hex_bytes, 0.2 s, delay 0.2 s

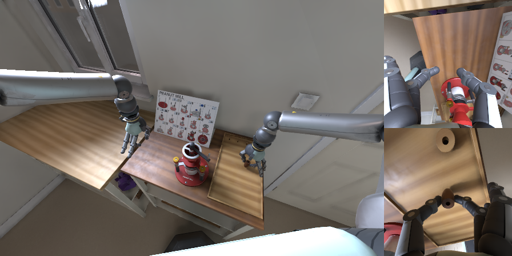R 311 642 364, 0 100 1, 75 1 -66, 20, tips 0 -20 144, 23 82 143, 0 18 146, -23 84 143. L -254 515 417, 0 100 0, 51 0 86, 34, tips 0 27 145, 23 -101 131, 0 -25 147, -23 -101 130. Base. Camera 699, 0 71 70, 100 0 0

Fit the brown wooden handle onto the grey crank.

6B174465280D7F67FFF558008008008008008008008008008007E880B800800800800800800BBD800800800800800800800800800800800800800800800
